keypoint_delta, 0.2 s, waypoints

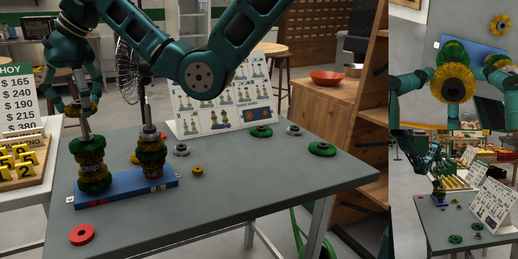R -257 208 576, 0 100 0, 100 0 9, 62, tips 0 -39 152, 34 20 152, -34 20 152. Base. Camera 452, -1 42 91, 100 2 0

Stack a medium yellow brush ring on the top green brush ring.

R498549502516501499487500497t500516496i479489492m521489492 B500500500
